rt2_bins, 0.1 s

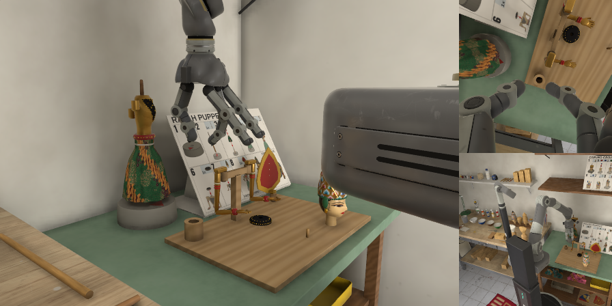R 637 14 241, 12 -7 -99, -87 -50 -7, 31, tips 0 -28 176, 30 125 157, 0 26 178, -30 124 157. Base. Camera -54 386 347, 83 -53 -19, -54 -84 0

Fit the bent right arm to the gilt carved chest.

0 127 119 124 130 134 117 201 128 128 128 128 128 128 128 128 128 128 128 128 128 128 128
